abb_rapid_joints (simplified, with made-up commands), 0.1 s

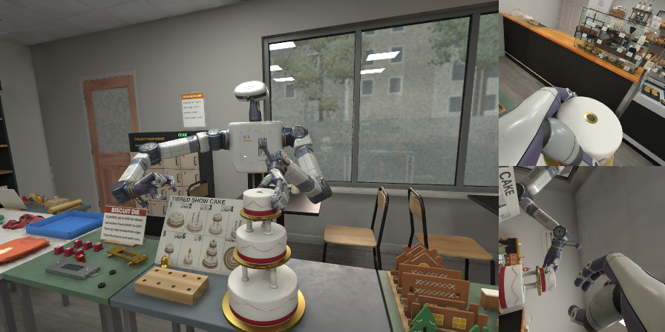R joints 71 66 -92 72 16 78 16, 579 -303 350, 63 75 -23, -49 60 63, 29, tips 15 25 124, 24 68 125, 7 69 125, -10 40 66, -22 39 60. L joints 43 13 -36 99 1 -70 97, 699 41 354, 56 -61 -57, -77 -63 -9, 96, tips 15 12 123, 20 -110 121, 4 -105 126, -13 -102 122, -28 -100 104. Torso joints 787. Base. Camera 1469 69 588, -98 -8 -16, -7 100 -4
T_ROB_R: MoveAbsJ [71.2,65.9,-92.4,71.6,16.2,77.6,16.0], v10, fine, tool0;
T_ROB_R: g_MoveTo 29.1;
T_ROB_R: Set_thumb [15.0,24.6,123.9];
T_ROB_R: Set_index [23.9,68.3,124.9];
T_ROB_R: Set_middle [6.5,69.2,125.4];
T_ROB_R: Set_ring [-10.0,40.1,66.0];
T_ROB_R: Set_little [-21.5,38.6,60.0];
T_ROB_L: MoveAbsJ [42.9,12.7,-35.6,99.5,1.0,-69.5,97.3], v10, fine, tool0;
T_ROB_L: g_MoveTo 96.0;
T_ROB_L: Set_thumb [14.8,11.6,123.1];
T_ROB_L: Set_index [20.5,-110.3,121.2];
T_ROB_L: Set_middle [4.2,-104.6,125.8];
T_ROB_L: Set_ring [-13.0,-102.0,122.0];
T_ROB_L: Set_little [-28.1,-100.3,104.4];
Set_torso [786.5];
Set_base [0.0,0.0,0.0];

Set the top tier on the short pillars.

T_ROB_R: MoveAbsJ [71.2,65.9,-92.4,71.5,16.2,77.6,16.1], v10, fine, tool0;
T_ROB_R: g_MoveTo 29.3;
T_ROB_R: Set_thumb [14.2,24.0,124.0];
T_ROB_R: Set_index [23.9,68.1,124.9];
T_ROB_R: Set_middle [6.6,69.5,125.4];
T_ROB_R: Set_ring [-10.1,40.1,65.9];
T_ROB_R: Set_little [-21.3,38.6,59.9];
T_ROB_L: MoveAbsJ [42.7,12.7,-35.6,99.3,0.9,-69.3,97.4], v20, fine, tool0;
T_ROB_L: g_MoveTo 90.8;
T_ROB_L: Set_thumb [14.7,6.4,124.8];
T_ROB_L: Set_index [19.7,-108.2,122.2];
T_ROB_L: Set_middle [4.4,-101.3,126.3];
T_ROB_L: Set_ring [-12.9,-100.5,122.3];
Set_base [-0.1,0.0,0.0];
